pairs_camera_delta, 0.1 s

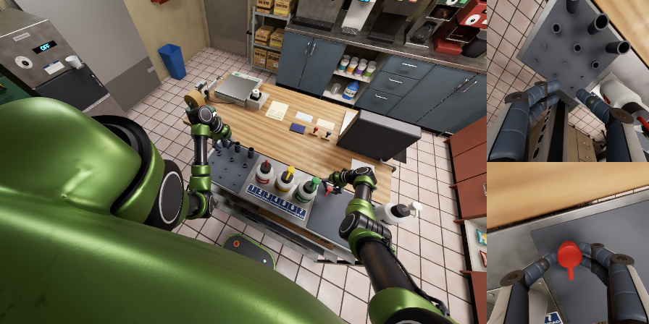R 507 154 953, 4 53 84, 80 48 -34, 27, tips 0 -22 144, 12 22 146, -12 23 146. L -100 -76 843, 0 51 86, 99 -11 6, 24, tips 0 22 145, 12 -19 147, -12 -21 147. Base. Camera 933, 0 -51 -86

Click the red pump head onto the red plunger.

R: position x=-3 y=-18 z=-22 grip=-15 thumb thumb_x=+0 thumb_y=+34 thumb_z=-18 index index_x=+0 index_y=-28 index_z=-12 middle middle_x=+0 middle_y=-28 middle_z=-12 | L: position x=+0 y=+0 z=+0 grip=+1 index index_x=+0 index_y=+0 index_z=+0 middle middle_x=+0 middle_y=+0 middle_z=+0 | base forward=+0 left=+0 turn_left=+0.0
